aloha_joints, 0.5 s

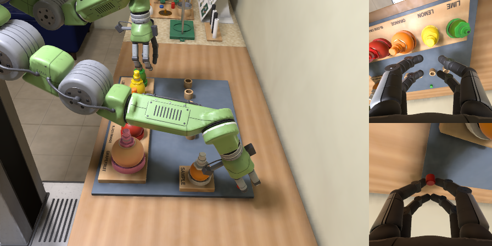R joints 12 39 16 32 34 -73 -100, 753 -286 918, 46 11 -88, -25 97 -1, 13, tips 19 -13 146, 18 15 146, -18 6 144, -18 -8 144. L joints -13 -34 89 64 59 -146 -34, 451 111 1045, 11 -3 -99, 26 96 0, 29, tips 18 23 147, 18 -23 146, -18 -23 146, -18 22 147. Torso joints 803. Base. Camera 519 -843 1604, 6 76 -65, 100 -3 6
[-0.226, -0.598, 1.546, 1.122, 1.022, -2.543, -0.592, 0.23, 0.018, 0.023, 0.147, 0.018, -0.023, 0.146, -0.018, -0.023, 0.146, -0.018, 0.022, 0.147, 0.206, 0.685, 0.273, 0.565, 0.589, -1.272, -1.742, 0.10, 0.019, -0.013, 0.146, 0.018, 0.015, 0.146, -0.018, 0.006, 0.144, -0.018, -0.008, 0.144, 0.803, 0.000, 0.000, 0.000]

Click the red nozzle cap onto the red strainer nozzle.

[-0.219, -0.192, 1.143, 1.044, 0.763, -2.157, -0.865, 0.23, 0.018, 0.022, 0.147, 0.018, -0.022, 0.146, -0.018, -0.022, 0.146, -0.018, 0.023, 0.147, 0.170, 0.376, 0.684, 0.813, 0.676, -1.685, -1.399, 0.00, 0.019, -0.007, 0.144, 0.018, 0.007, 0.143, -0.018, 0.003, 0.143, -0.018, -0.005, 0.143, 0.803, 0.000, 0.000, 0.000]
